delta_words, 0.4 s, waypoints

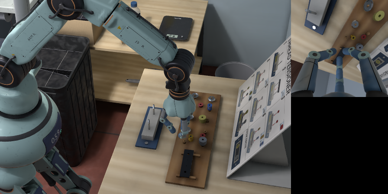R 58 1084 1039, 0 100 -1, 97 0 -23, 19, tips 0 -18 146, 16 9 146, -14 9 146. Base. Camera 1182, -3 67 74, 100 4 0

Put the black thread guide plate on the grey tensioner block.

R right 20 down 11 near 56 ccw 2 open 33t500484501i515508500m484509500 B500500500
